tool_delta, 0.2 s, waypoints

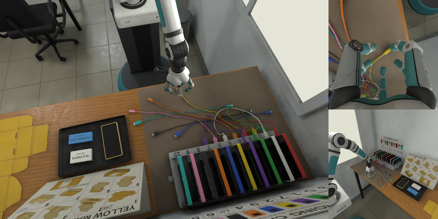R 58 732 421, 8 99 -9, 92 -4 38, 61, tips 0 -39 147, 37 -12 147, 23 31 146, -23 31 147, -37 -12 146. Base. Camera 1599, -2 92 39, 100 2 0

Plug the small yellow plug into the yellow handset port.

R494508504500499506499t500501500i500500500m500500500r500500500l500500500 B500500500
